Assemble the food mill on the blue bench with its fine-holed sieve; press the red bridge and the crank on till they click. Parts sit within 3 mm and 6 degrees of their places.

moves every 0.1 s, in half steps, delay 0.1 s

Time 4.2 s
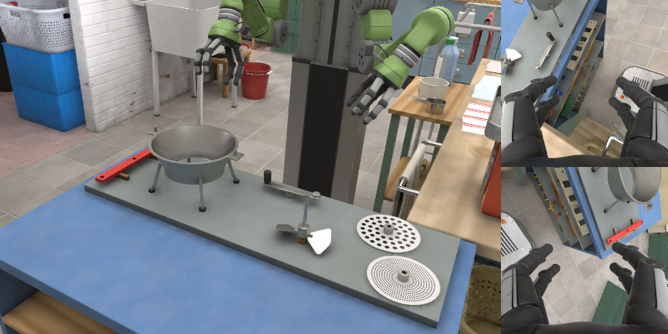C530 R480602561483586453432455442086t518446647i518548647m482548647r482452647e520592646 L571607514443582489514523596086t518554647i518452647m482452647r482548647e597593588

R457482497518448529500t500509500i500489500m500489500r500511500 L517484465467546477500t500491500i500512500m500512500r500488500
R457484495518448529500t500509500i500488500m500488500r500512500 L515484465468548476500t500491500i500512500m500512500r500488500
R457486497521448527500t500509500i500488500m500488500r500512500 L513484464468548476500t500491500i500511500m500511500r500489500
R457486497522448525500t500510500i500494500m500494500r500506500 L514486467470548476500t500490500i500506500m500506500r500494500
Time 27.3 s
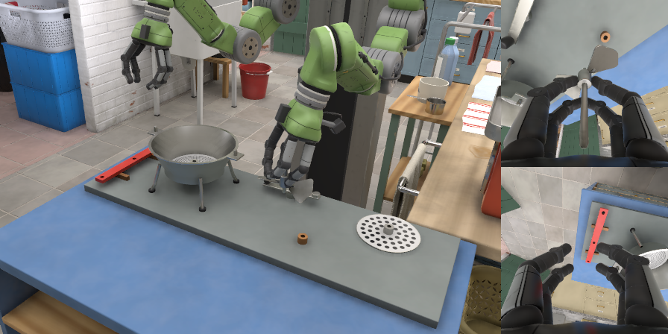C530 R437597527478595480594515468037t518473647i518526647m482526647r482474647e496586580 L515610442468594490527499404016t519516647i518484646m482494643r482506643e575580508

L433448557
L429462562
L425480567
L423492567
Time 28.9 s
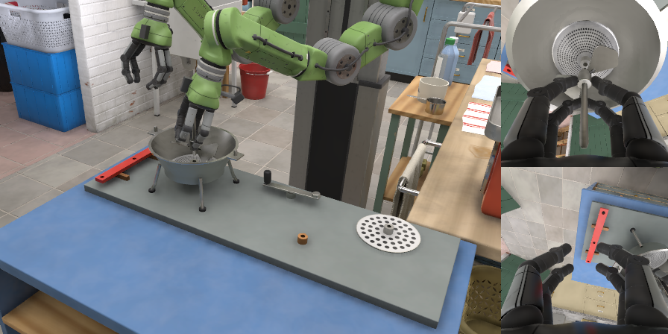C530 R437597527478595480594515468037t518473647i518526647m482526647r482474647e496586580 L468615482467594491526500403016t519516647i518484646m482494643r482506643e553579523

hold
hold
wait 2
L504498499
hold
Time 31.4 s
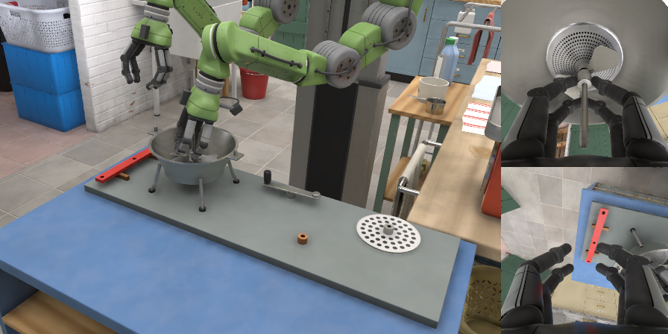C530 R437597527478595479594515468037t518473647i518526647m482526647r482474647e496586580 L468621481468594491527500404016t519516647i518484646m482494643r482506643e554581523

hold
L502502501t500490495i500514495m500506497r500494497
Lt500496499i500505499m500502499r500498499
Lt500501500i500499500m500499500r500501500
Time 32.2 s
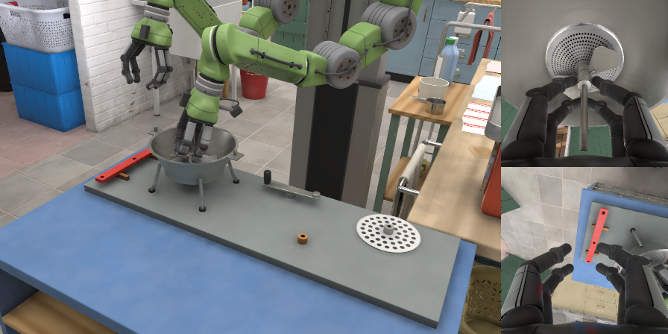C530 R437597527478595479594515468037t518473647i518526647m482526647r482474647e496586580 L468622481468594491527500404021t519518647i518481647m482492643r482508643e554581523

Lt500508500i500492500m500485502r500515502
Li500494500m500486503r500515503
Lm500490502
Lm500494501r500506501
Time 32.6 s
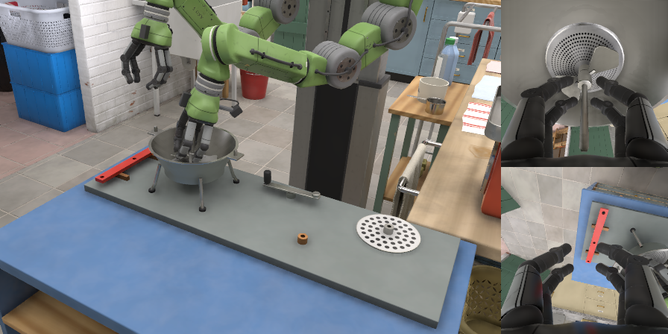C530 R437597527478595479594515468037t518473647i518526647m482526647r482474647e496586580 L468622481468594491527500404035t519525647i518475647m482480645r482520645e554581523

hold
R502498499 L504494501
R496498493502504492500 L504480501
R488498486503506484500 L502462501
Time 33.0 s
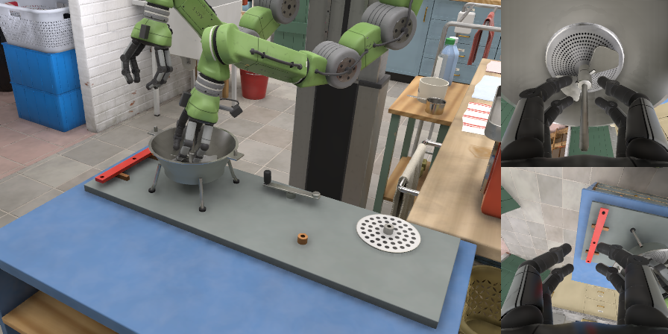C530 R437597527478595479594515468037t518473647i518526647m482526647r482474647e496586580 L468622481468594491527500404037t519526647i518474647m482474646r482526646e554581523

R479500479505510476500 L502440501
R473506471507514471500 L504426501
R467520463509516463500e441430461 L516420501e492484493
R464534462508516461500 L534422500497504497500
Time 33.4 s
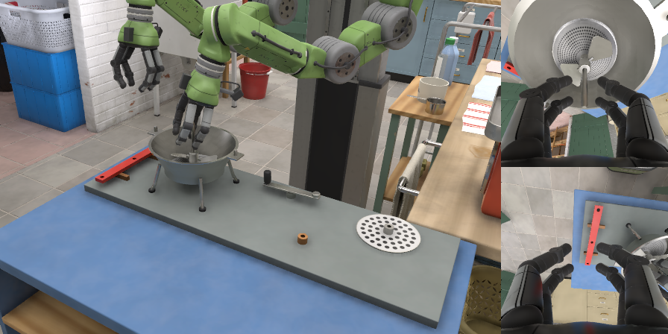C530 R433598522493599485592500462037t518473647i518526647m482526647r482474647e488575575 L468610481468594491527500404037t519526647i518474647m482474646r482526646e552578522

R470554468505514470500 L563444500495508494500
R480570477503510482500 L590472500494512492500
R491568487500506492500 L604486500490514491500
R498556493499504498500 L608492502490514491500
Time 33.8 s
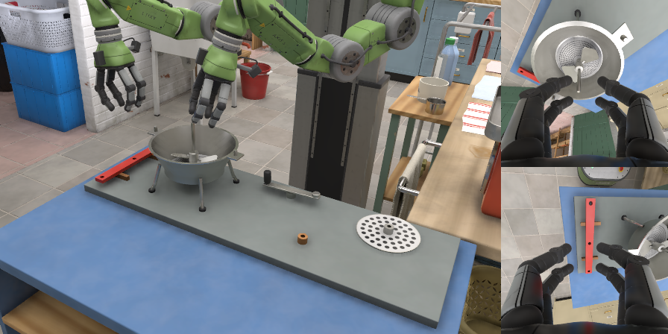C530 R426610515516598490586481453037t518473647i518526647m482526647r482474647e476569567 L480599481470595489521496402037t519527647i518474647m482474646r482526646e557577522

R501542498498502499500 L608498502492512491500
R502528499 L606500501493512489500
R502516499499500502500 L604502500491514489500
R502508501 L603504498491514489500
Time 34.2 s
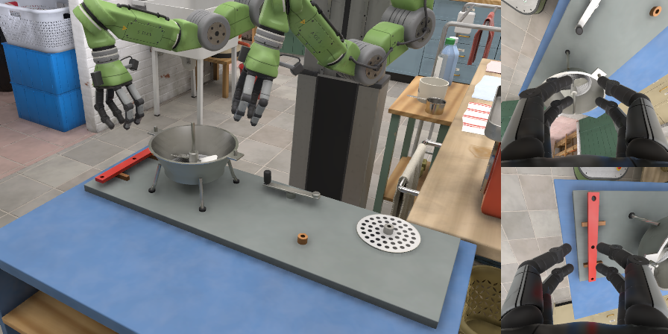C530 R425620514519598489585479451037t518473647i518526647m482526647r482474647e474574567 L503598481473595485512488401037t519527647i518474647m482474646r482526646e572581528

R502500501 L603508498491514489500
L598512501492512491500
L585520501492510491500
L569524500494508494500
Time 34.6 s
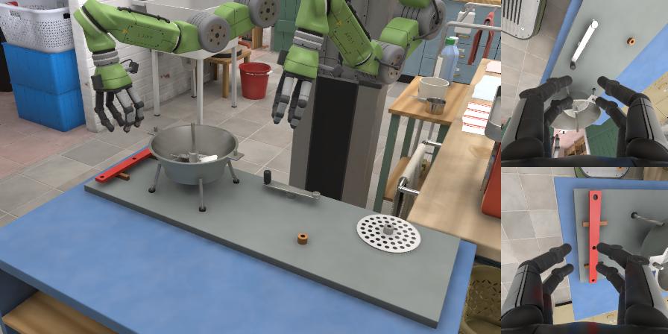C530 R425621514518598490585479451037t518473647i518526647m482526647r482474647e474574567 L524599480477595481501481402037t519527647i518474647m482474646r482526646e586582535

L544526501497506495500
L521524500
L506518500
Re503470503 Le509486511
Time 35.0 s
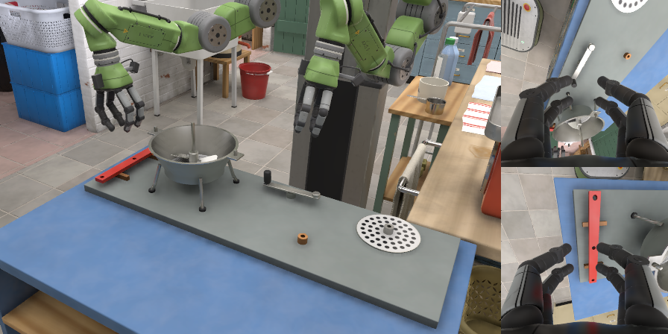C530 R425621514518598489585479451037t518473647i518526647m482526647r482474647e474575567 L534604480479596479496478403037t519527647i518474647m482474646r482526646e592585540

L503502503498500499500
L505500504
Le500492500
hold
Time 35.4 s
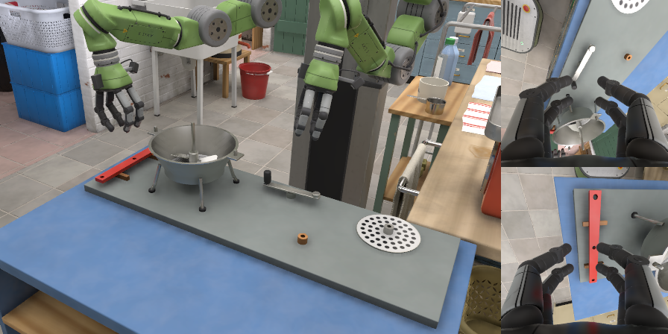C530 R425621514518598490585479451037t518473647i518526647m482526647r482474647e475571567 L534605480479596479495477403037t519527647i518474647m482474646r482526646e593585541

hold
hold
hold
L501498502
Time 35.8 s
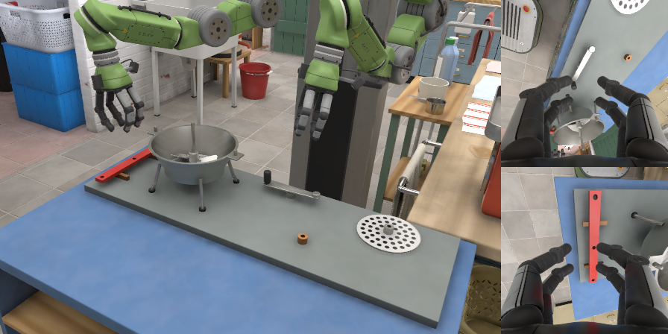C530 R425621514518598490585479451037t518473647i518526647m482526647r482474647e475571567 L534606480480596479495477403037t519527647i518474647m482474646r482526646e593585541

R504498501
L501500502
hold
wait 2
R509514490
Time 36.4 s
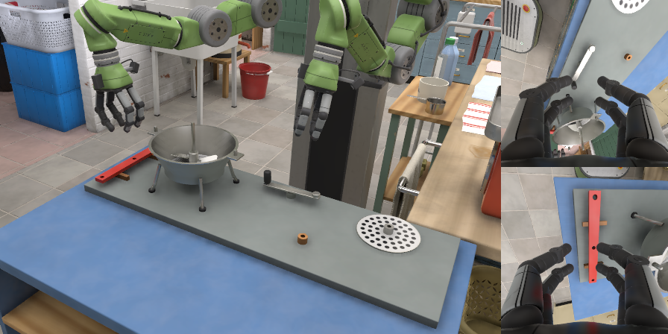C530 R425621514518598490585479451037t518473647i518526647m482526647r482474647e475571567 L534606480480596479495477403037t519527647i518474647m482474646r482526646e593585541

R517532480
R521548471
R524556468
R523554473
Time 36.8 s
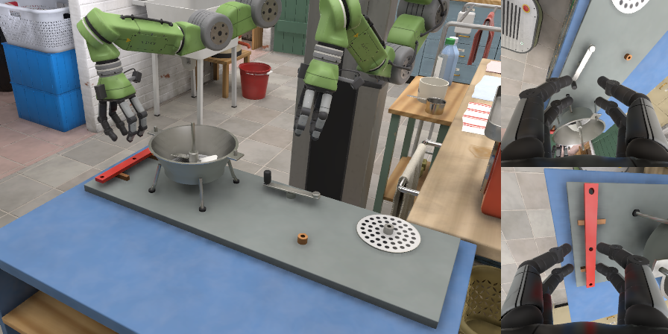C530 R428627510518598490585479451037t518473647i518526647m482526647r482474647e476574565 L534606480480596479495477403037t519527647i518474647m482474646r482526646e593585541

R518548482498500501500
R511538491
R507526498
R504512499
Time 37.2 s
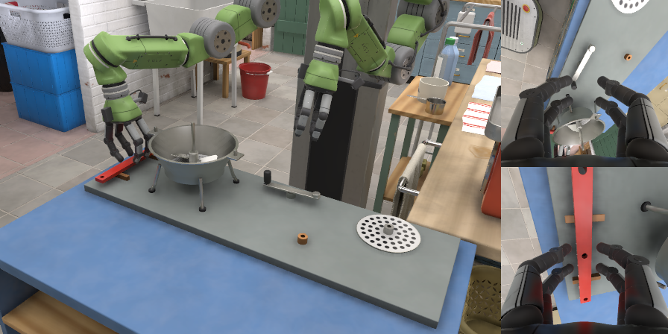C530 R431638505518598489585479452037t518473647i518526647m482526647r482474647e477578564 L534606480480596479495477403037t519527647i518474647m482474646r482526646e593585541

R504504501
hold
hold
Rt500503500i500497500m500497500r500503500
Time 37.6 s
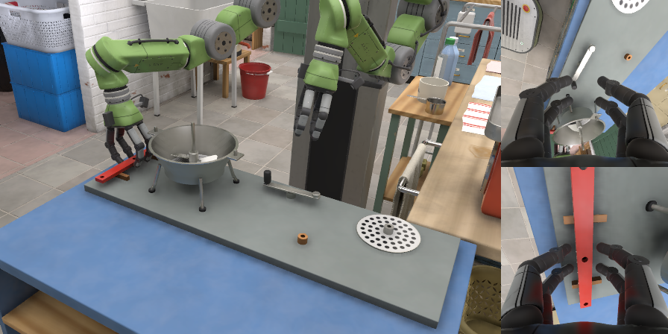C530 R432640505518598489585479452037t518473647i518526647m482526647r482474647e478579564 L534606480480596479495477403037t519527647i518474647m482474646r482526646e593585541

Rt500508500i500492500m500492500r500508500
Rt500507500i500494500m500494500r500506500
Rt500509497i500486496m500486496r500514496
Rt500502500i500498500m500498500r500502500
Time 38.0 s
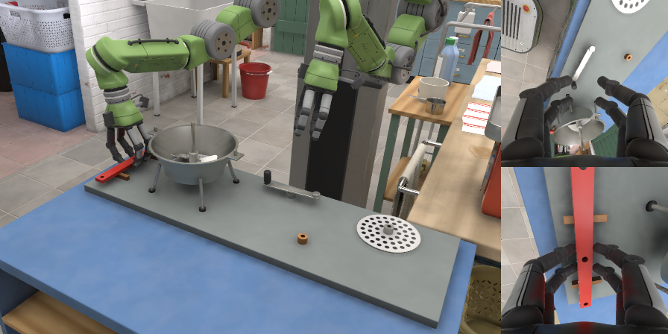C530 R432640505518598489585479452024t518480647i518520647m482520647r482480647e478579564 L534606480480596479495477403037t519527647i518474647m482474646r482526646e593585541

Rt500505499i500493498m500493498r500507498
Rt500519493i500475489m500475489r500526489
Rt500530484i500459475m500459475r500541475
Rt500533480i500456470m500456470r500545469
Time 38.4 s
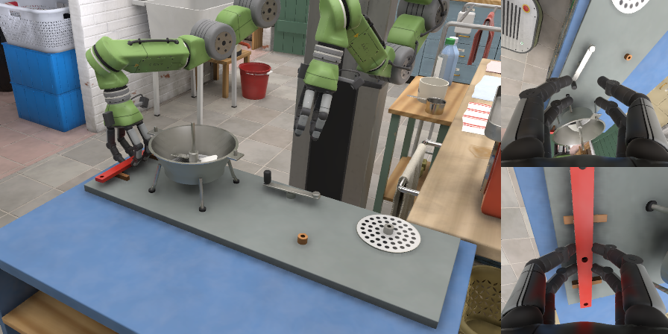C530 R432640505518598489585479452018t518482646i518517646m482517646r482482646e478579564 L534606480480596479495477403037t519527647i518474647m482474646r482526646e593585541

Ri500457471m500457471
Rr500544470
hold
hold
R499476502
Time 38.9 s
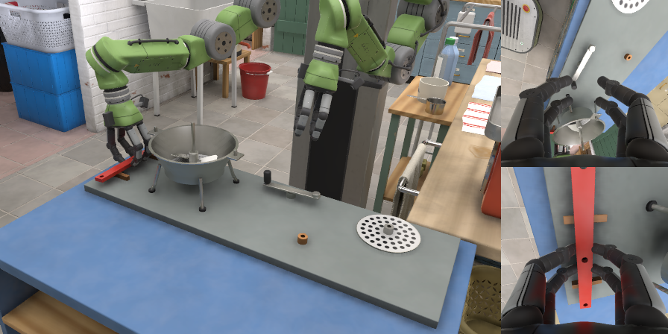C530 R432640505518598489585479452017t518484645i518517645m482516645r482483646e478579564 L534606480480596479495477403037t519527647i518474647m482474646r482526646e593585541

R497454503500502500500
R499432502500506500500
R506416500502510501500
R514402496502514501500
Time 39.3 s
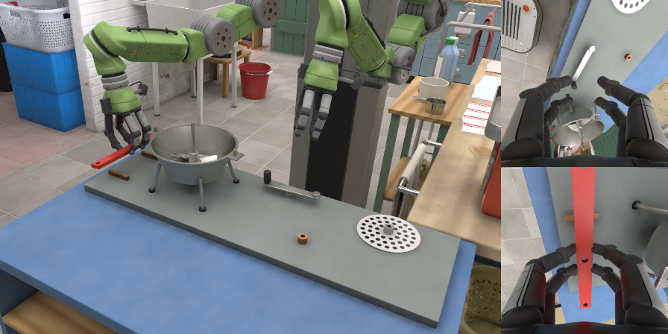C530 R431630505517598488583479449017t518484645i518517645m482516645r482483646e478576564 L534606480480596479495477403037t519527647i518474647m482474646r482526646e593585541

R521394492502520499500
R529394488502528499500
R536400484502534499500
R544422480504542499500
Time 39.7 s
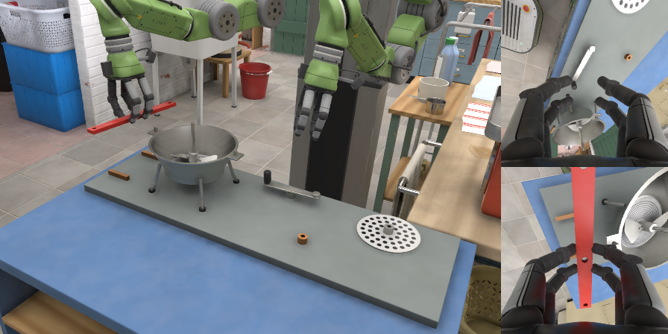C530 R436608503514598487573481435017t518484645i518517645m482516645r482483646e480566564 L534606480480596479495477403037t519527647i518474647m482474646r482526646e593585541

R549444477504548499500
R549464475504550499500
R549478475504550499500
R549490475504550501500e526506495
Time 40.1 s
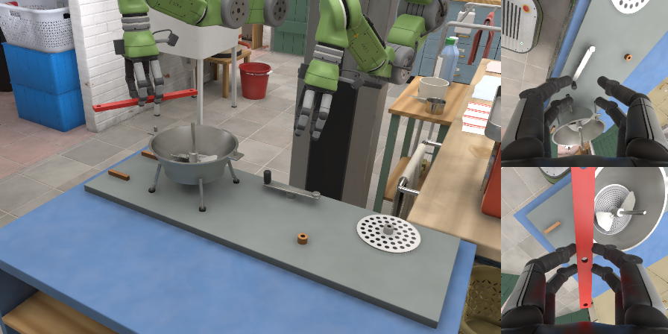C530 R445597498509599485546483413017t518484645i518517645m482516645r482483646e486558564 L534606480480596479495477403037t519527647i518474647m482474646r482526646e593585541

R549494475502550501500e525520493 Le500494500
R549496477502550501500e521516492
R549496477502550501500e523504492
R551500478504550499500e522504490
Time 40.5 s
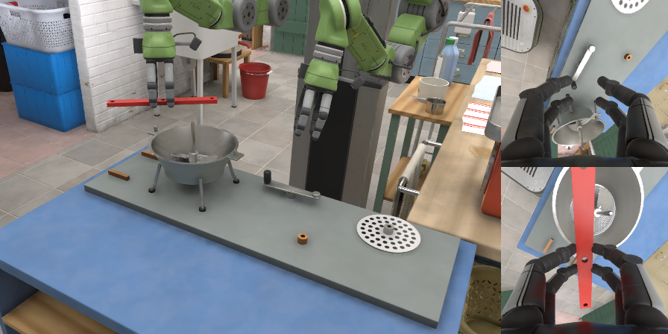C530 R456596492502599485510485402017t518484645i518517645m482516645r482483646e492560563 L534606480480596479495477403037t519527647i518474647m482474646r482526646e593584542

R549498475502550499500e519500485
R549498475502550501500e521496486
R547498477502548501500e519496485
R541500481502542501500e515498484
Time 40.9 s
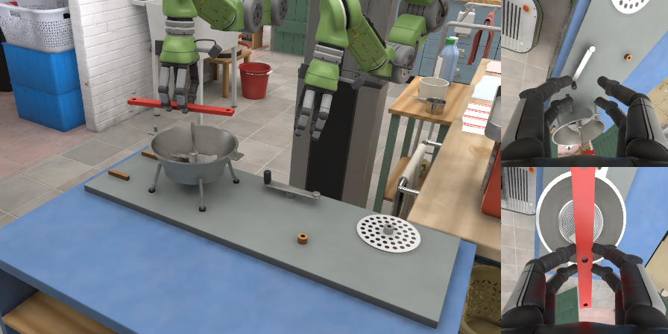C530 R466596486497599488473488405017t518484645i518517645m482516645r482483646e497560561 L534606480480596479495477403037t519527647i518474647m482474646r482526646e593584542

R534502485502534501500e510498486
R523510492502522501500e507502492
R511518497500512500500e504508495
R504516499e501508498
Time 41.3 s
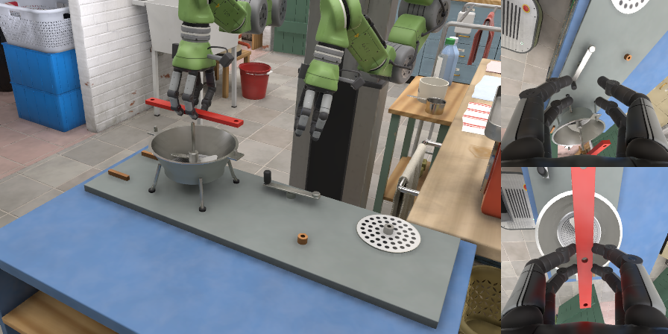C530 R472598483494599491452489413017t518484645i518517645m482516645r482483646e500560558 L534606480479596479495477403037t519527647i518474647m482474646r482526646e594584542

R502506501e501504498
R501500502e499502498
R501498502500500500500e499500498 L501498502
R501498502e499498498
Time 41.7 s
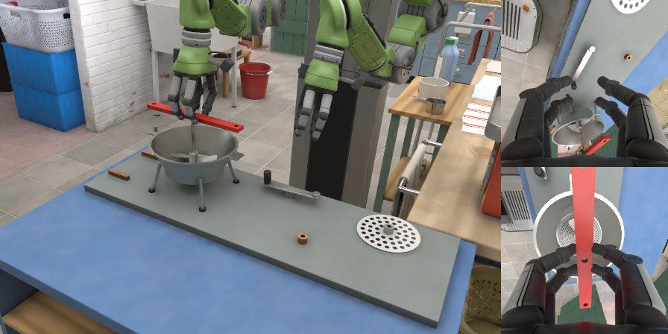C530 R472600483494599491451489413017t518484645i518517645m482516645r482483646e500562558 L534606480480596479496477403037t519527647i518474647m482474646r482526646e593584542

Re499498498
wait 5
R501498504
hold
hold
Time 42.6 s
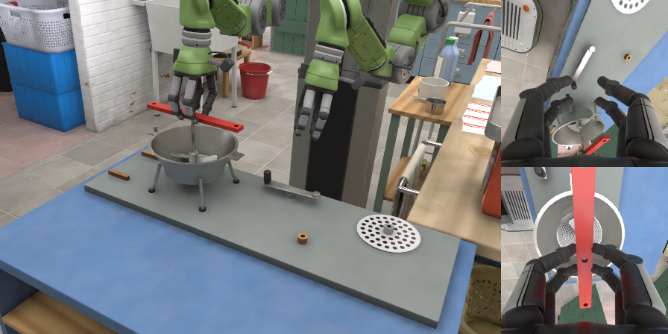C530 R472600483494599491451489413017t518484645i518517645m482516645r482483646e500562558 L534606480479596479495477403037t519527647i518474647m482474646r482526646e593584542

hold
R499500502
R498506501501502498500
R498508501
R500508500
R502508501
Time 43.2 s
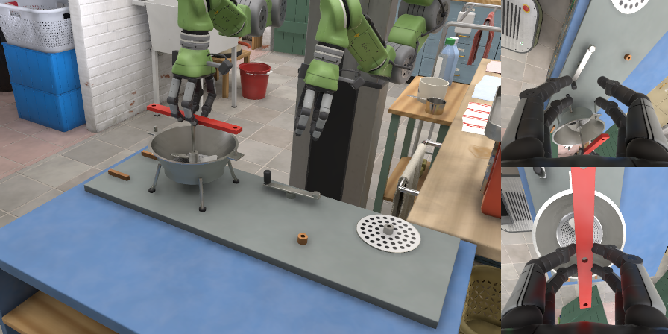C530 R471602483495599491450490414017t518484645i518517645m482516645r482483646e499562558 L534606480479596479495477403037t519527647i518474647m482474646r482526646e593584542

R501510502
R501510504
R501510502
R501510502
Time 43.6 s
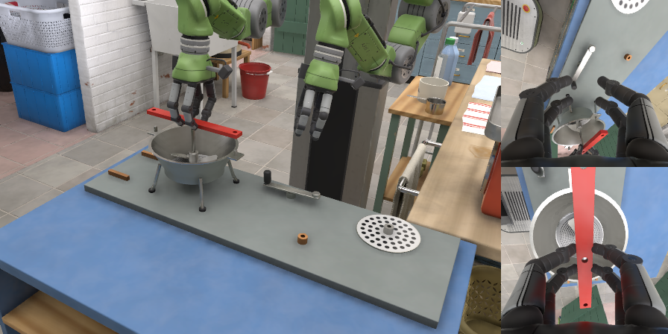C530 R472604483495599491450490414017t518484645i518517645m482516645r482483646e500563558 L534606480479596479495477403037t519527647i518474647m482474646r482526646e593584542

R501510502
R501510502
R501510502
R501508502
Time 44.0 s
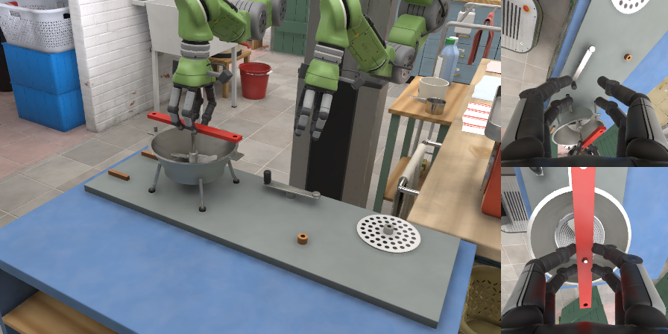C530 R472607483495599491451490414017t518484645i518517645m482516645r482483646e500565559 L534606480479596479495477403037t519527647i518474647m482474646r482526646e593584542

R501508502i500457472m500457473
R501508502
R503510503
R501510502
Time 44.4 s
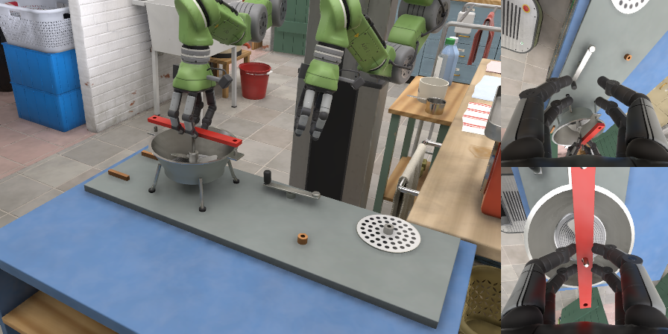C530 R472609483495599491450490414017t518484645i518517645m482516645r482483646e500566559 L534606480479596479495477403037t519527647i518474647m482474646r482526646e593584542

R502510501
R502508501
R501508502
R501510502
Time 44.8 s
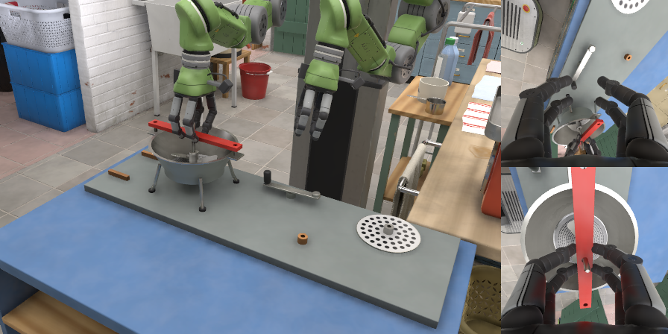C530 R472611483495599491450490414017t518484645i518517645m482516645r482483646e500567559 L534606480479596479495477403037t519527647i518474647m482474646r482526646e593584542

R501510502
R501508502
R499508502
R499506502
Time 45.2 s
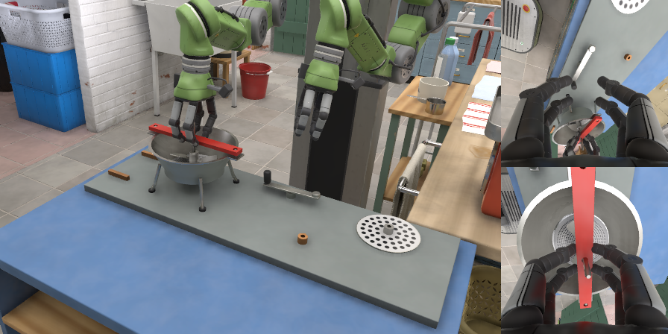C530 R472614483495599491450490414017t518484645i518517645m482516645r482483646e500568560 L534606480479596479495477403037t519527647i518474647m482474646r482526646e593584542

hold
hold
R501506502
R501510502
R501514502
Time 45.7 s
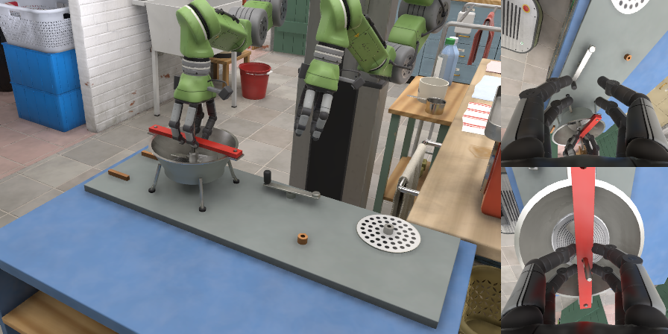C530 R472615483494599491451489414017t518484645i518517645m482516645r482483645e500569560 L534606480479596479496477403037t519527647i518474647m482474646r482526646e593584542

R501518502
R499524502
R499526502
R499526502t500531482i500456471m500457471
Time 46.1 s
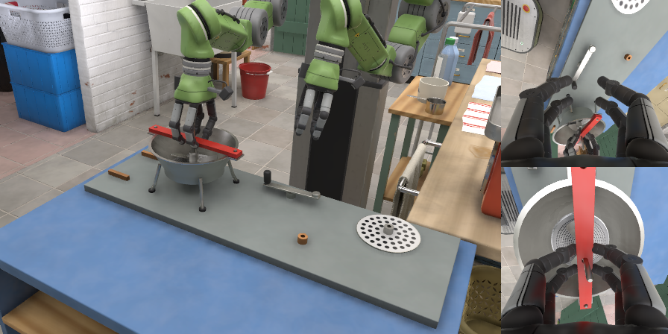C530 R472615483494599490451489414017t518484645i518517645m482517645r482483645e500569560 L534605481479595479495477403037t519527647i518474647m482474646r482526646e593584541

hold
hold
R499518504
R499510504
R499500502
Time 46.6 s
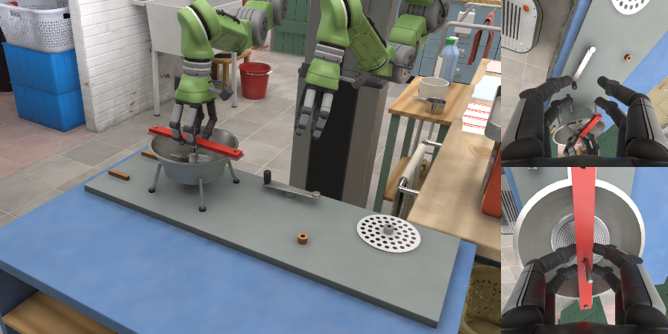C530 R472615483494599490450489414017t519484645i518517645m482517645r482484645e500569560 L535605481479595478496477403037t519527647i518474647m482474646r482526646e593584541

R499492502
hold
R499492504
hold
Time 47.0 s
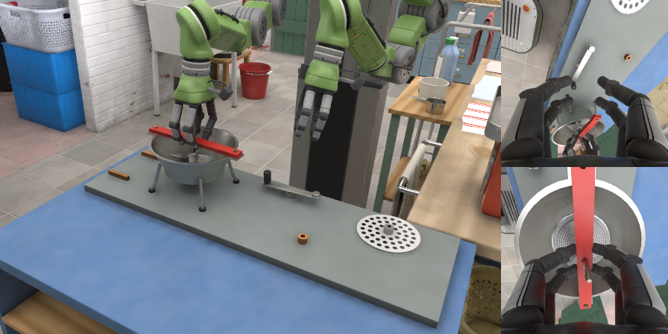C530 R472615483495600492451490414017t519484645i518517645m482516645r482483645e500569560 L534606480480596479496477403037t519527647i518474647m482474646r482526646e593584541

hold
R501498502
hold
hold
hold
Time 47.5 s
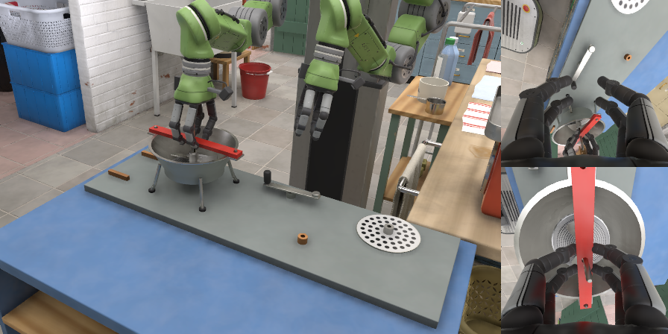C530 R472615483495599491450490414017t519484645i518517645m482517645r482484645e500569560 L534605480479596479495477403037t519527647i518474647m482474646r482526646e593584542

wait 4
Rt500523488i500467482m500467482r500533482 Lt500497500i500502500m500502500r500498500
Rt500507498i500489497m500489497r500511497 Lt500496499i500506499m500505499r500495499
Rt500499500i500500501m500500501r500500501 Lt500498500i500502500m500502500r500498500
R501500502t500499500i500501500m500501500r500499500 Lt500496499i500506499m500505499r500495499
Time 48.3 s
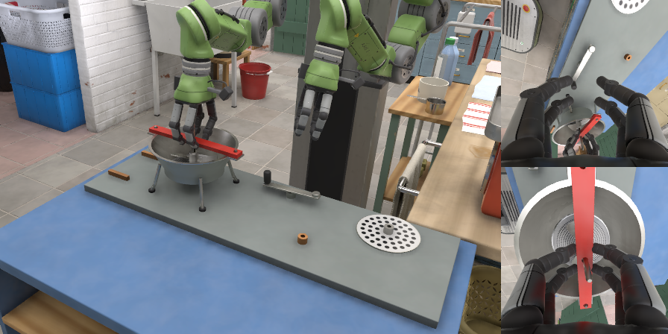C530 R472615483495599491450490414018t519483645i518517645m482517645r482483646e500569560 L534606480479596479495477403033t519524647i518476647m482476646r482524646e593584542

Rt500499499i500501499m500501499r500499499 Lt500501500i500499500m500499501r500501501
Rt500499499i500501499m500501499r500499499 Lt500501500
Rt500494500i500506500m500506500r500494500
Rt500493501i500508501m500508501r500492501
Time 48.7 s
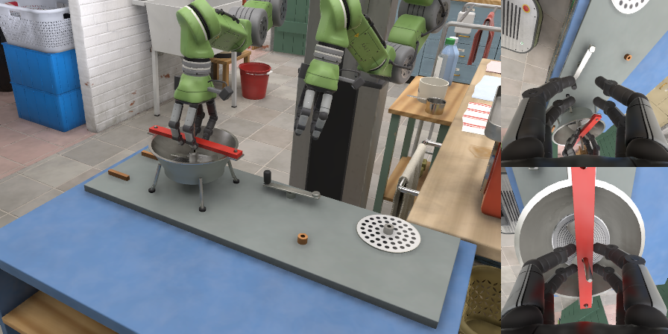C530 R472615483495599491450490414023t519481645i518520646m482520646r482481646e500569560 L534606480479596479495477403030t519523646i518477646m482477646r482523646e593584542

Ri500506501m500506501r500494501
hold
R501492502 L500500500501502498500
R499474502 L499504498504508495500
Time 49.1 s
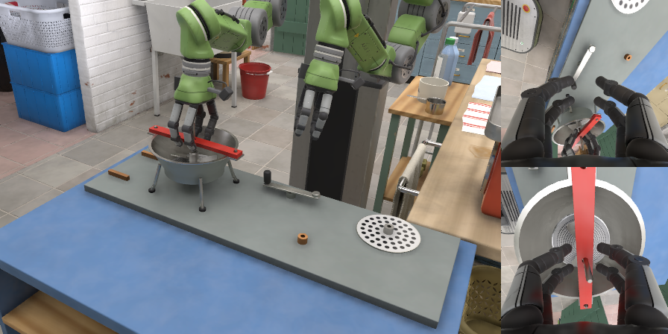C530 R472615483495599491450490414036t519474646i518527647m482526646r482474647e500569560 L534606480479596479495477403031t519524646i518476646m482476647r482524647e593584542

R496456505500498500500 L496510493505516489500
R485442516499494504500t500499500 L491518487507524483500
R468440530498492508500 L490522484511530478500
R450448548495486511500e493504529 L489524482511534476500
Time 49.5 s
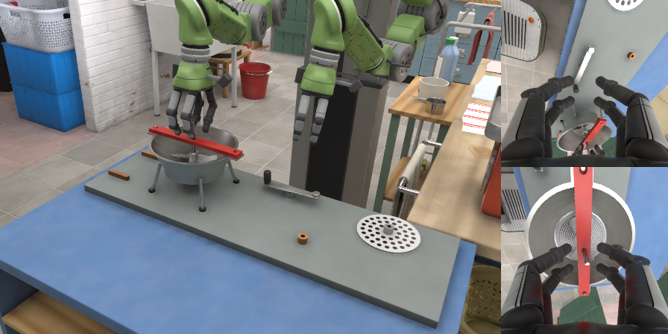C530 R471607484494599490452488413037t519474646i518527647m482526646r482474647e500565560 L533608478485598485483482403031t519524646i518476646m482476647r482524647e590581538

R435460562493482515500e493526538 L487526481512536474500
R427474568493480517500e493532544 L488534486511530478500
R424486571492478519500 L493540489507524483500
R424494571492480519500 L497536495502514492500
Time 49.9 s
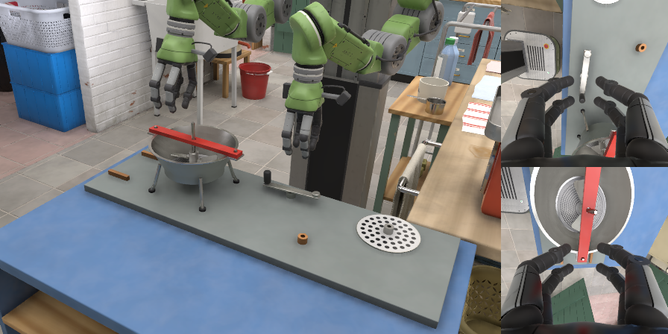C530 R457598496485598484465479409038t519473646i518527647m482526646r482474647e499569569 L531615474501600496457497410031t519524646i518476646m482476647r482524647e582575530

R430494566495480517500 L500526500501504498500
R440496559495484515500 L504514501
R449500549496486513500 L504506501
R464500535497490511500
